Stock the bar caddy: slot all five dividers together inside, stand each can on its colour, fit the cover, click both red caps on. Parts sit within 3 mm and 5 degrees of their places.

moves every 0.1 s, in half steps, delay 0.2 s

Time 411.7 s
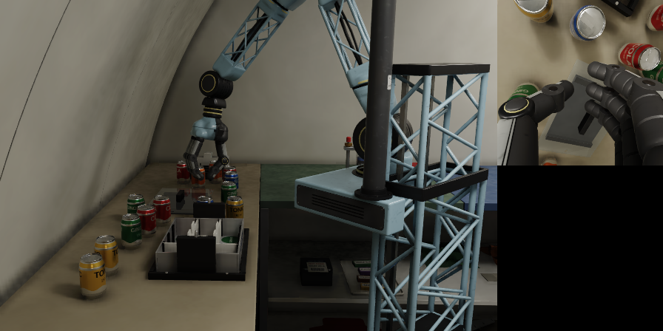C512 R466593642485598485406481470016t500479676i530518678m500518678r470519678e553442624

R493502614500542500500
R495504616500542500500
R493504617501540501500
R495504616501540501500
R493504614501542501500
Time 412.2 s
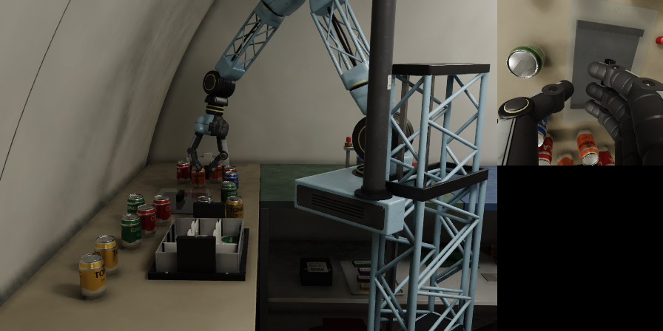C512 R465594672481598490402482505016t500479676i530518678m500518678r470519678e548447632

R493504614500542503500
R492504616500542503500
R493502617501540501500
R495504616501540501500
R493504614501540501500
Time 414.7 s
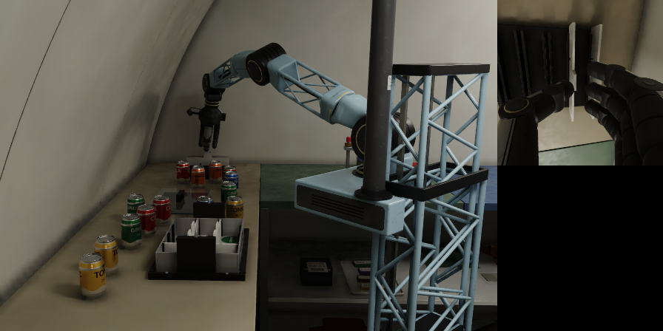C512 R457599800486597521505480598016t500479676i530518678m500518678r470519678e518509683

hold
R501500501
hold
R501500501
hold
hold
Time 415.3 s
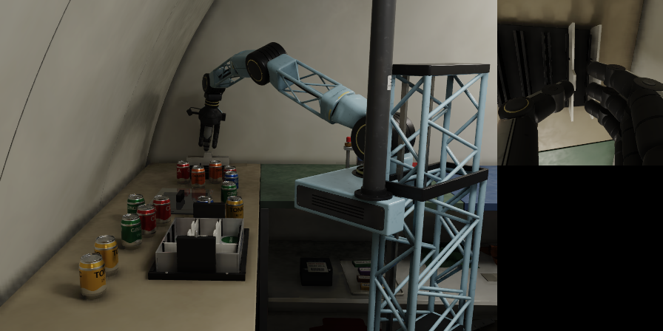C512 R457599800486597521505479598016t500479676i530518678m500518678r470519678e518509683

R500508500
R499520499497500500500
R499538499496500498500
R500546500494500497500t500501500i500498500m500499500r500498500
R500542500t500504500i500495500m500496500r500495500
R500526500499500499500i500495500
R501512499t500504500i500495500m500495500r500495500
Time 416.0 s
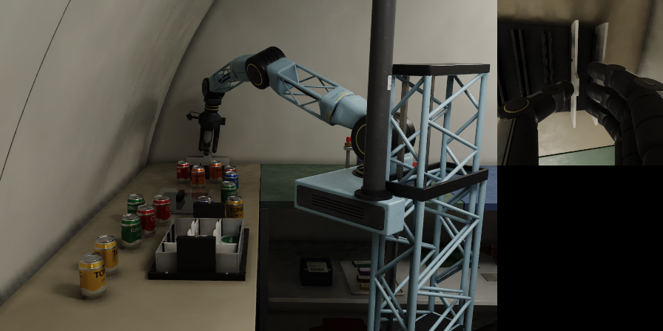C512 R457605799487597519505482598016t500479676i530518678m500518678r470518678e518514685

Rt500504500i500495500m500495500r500495500
R500500500t500504500i500495500m500495500r500495500
Rt500504500i500495500m500495500r500495500
Rt500504500m500495500r500496500
Rt500501499i500499499m500499499r500499499
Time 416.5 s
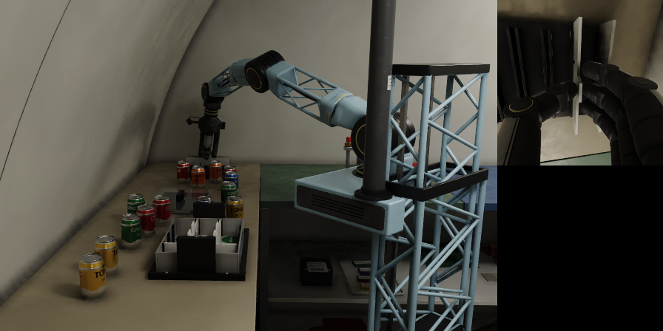C512 R457609799488598518505482598003t500485676i530510678m500511678r470511678e518516686

Rt500505498i500498499m500497498r500499499
Rt500508496i500497498m500495497r500498498
hold
Rt500508497i500497499m500494498r500497499
Rm500493498
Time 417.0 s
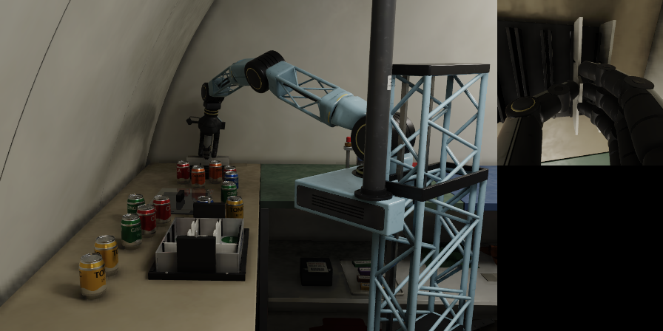C512 R457609799488598518505482598000t500487675i530506677m500511678r470507677e518516686

Re511494509
Rm500492497
R501494501e515490510
R500480500501500501500m500491497r500498500e511484503
R500458497503500503500
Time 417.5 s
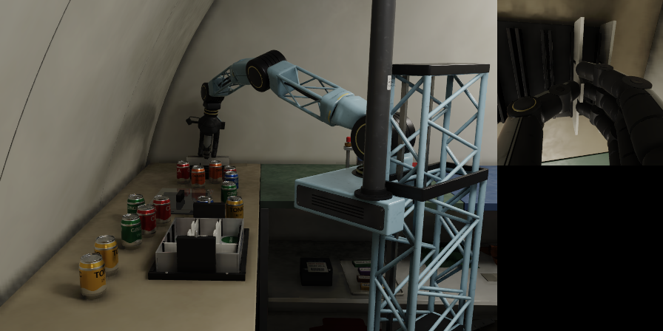C512 R457609799488598518505482598000t500489675i530503676m500511678r470505676e519515687

R502434493504500504500
R502424476
R505436445500500500500
R506454414497500497500
R507464394496500496500
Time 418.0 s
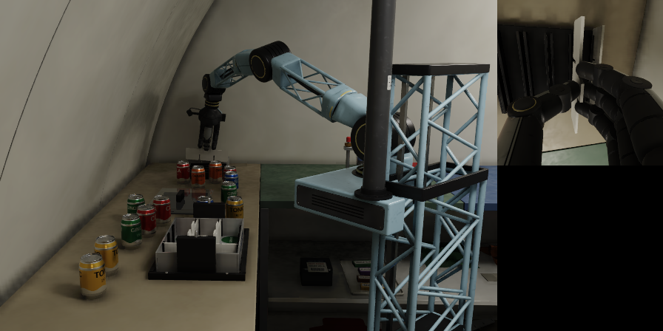C512 R457597798485597521505480598000t500489675i530503676m500511679r470503676e522506684

R508468387496500496500
R511470384
R510472383
R510476383
R507484383496500498500
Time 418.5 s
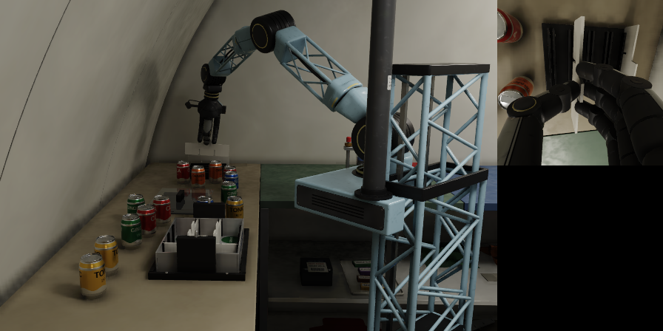C512 R459588773487597519505482598000t500489675i530503676m500511679r470503676e522481665

R508492381
R510494383
R508494381
R508494381
R508496381499502499500i500499500m500490496
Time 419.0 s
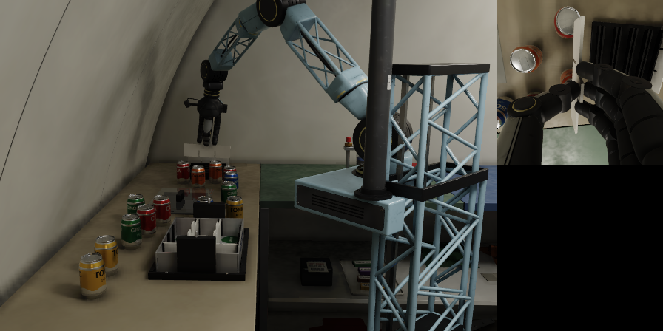C512 R461584743487598518504483598000t500489675i530503676m500511679r470503676e527464645

R510496383
R508496381e524462427
R508496381e527464430
R508496381e533466433
R508494384e535470439
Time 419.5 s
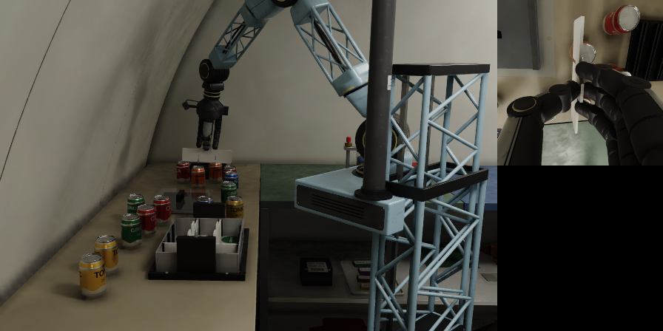C512 R464583713487598518505482598000t500489675i530502676m500511679r470503676e534452626

R510496383e537472440
R508496381e539474443
R508496381e539476446
R508494384497500500500e541478450
R507494383
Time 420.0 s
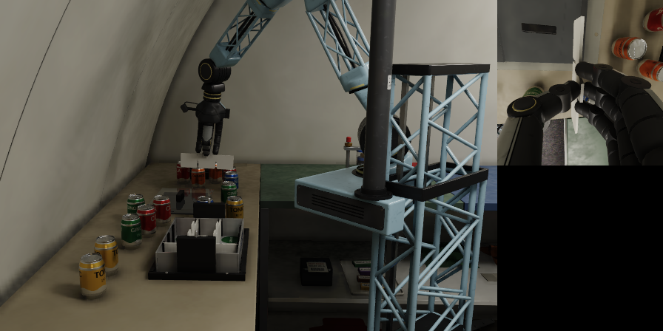C512 R466582683488598518505483598000t500489675i530502676m500511679r470503676e543444610

R510496383
R508496381
R508496381
R508496384
R508494384
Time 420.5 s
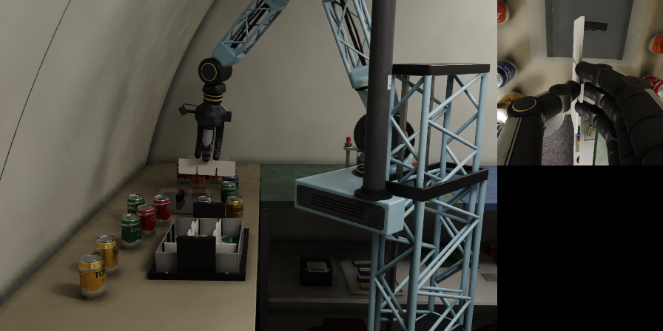C512 R468581654487598517505483598000t500489675i530502676m500511679r470503676e554439598

R510496383
R508496381
R508496381
R507494383
R510496383
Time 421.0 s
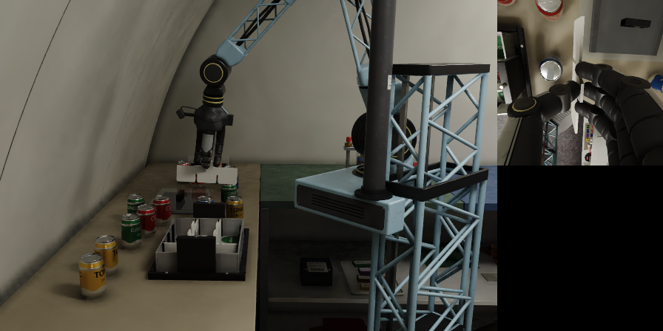C512 R470580624487598517505483598000t500489675i530502676m500511679r470503676e564436591

R508500384
R507510386
R507526391
R506546400
R507554415
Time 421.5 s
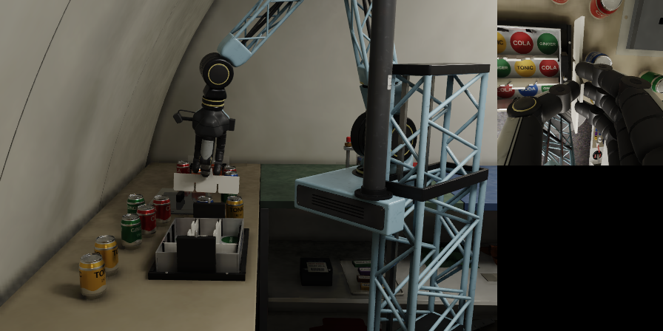C512 R472580594487598517505484598000t500489675i530502676m500511679r470503676e568436586

R506546439
R504528463t500506498m500489495
R502512484
hold
hold
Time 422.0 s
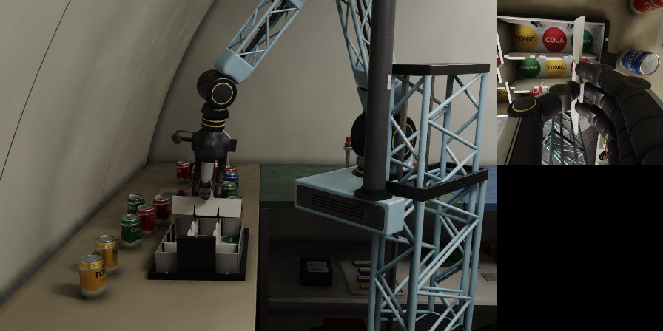C512 R473591575488598517505484599000t500488675i530502676m500511678r470503676e561439577

hold
R496506501502500496500
R494514500503498492500
R493522498504498493500
R497526500
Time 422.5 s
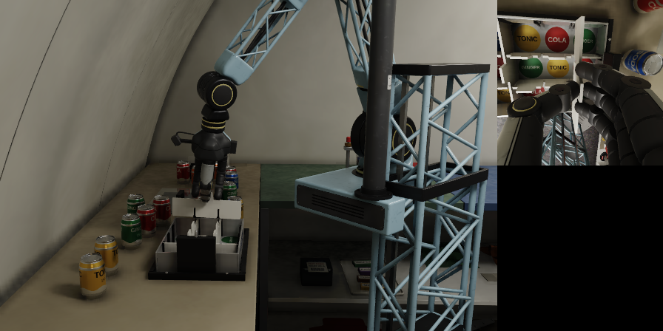C512 R473591575489598517505484599000t500488675i530502676m500511678r470503676e560439576

R501526501
R501530501
R500540500
R501548499
R500554500
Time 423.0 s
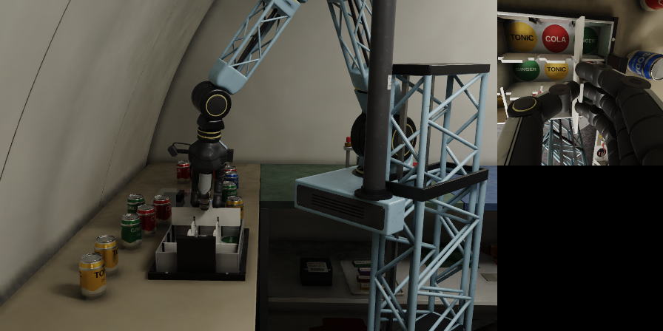C512 R472598575492598518504482598000t500488675i530502676m500511678r470503676e553442572

R497554500
R497540500
R497526500t500504499m500492497
R499510501t500501499m500497499
R499502501t500499500m500501500
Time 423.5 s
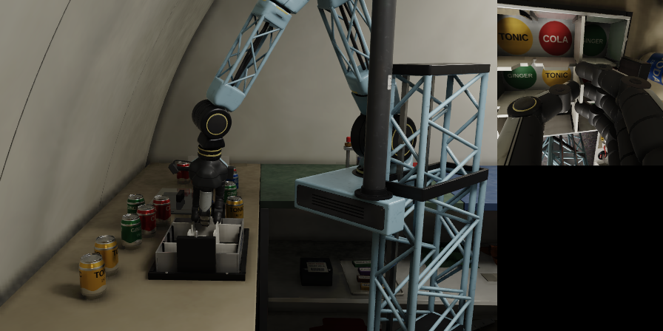C512 R473609575492598519504482598000t500489675i530502676m500511678r470503676e545446567

R500500500i500501500r500501500
R500498500i500502500m500501500r500502500
Rt500499500m500501500r500502500
R499498501t500497499i500504500m500503499r500504500
Rt500492500i500510501m500506499r500510501
Rt500493500i500511501m500505500r500513502
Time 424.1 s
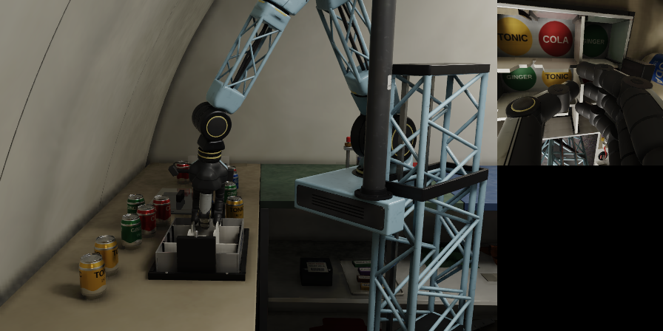C512 R473610575492598518504482598003t500486676i530504676m500513678r470504676e545447567

Rt500496501i500509502m500502501r500514503
R500490500t500500501r500511502
R500474500m500499500
R501450510t500499500i500503500m500501499r500502500
R501426527m500501500r500498500
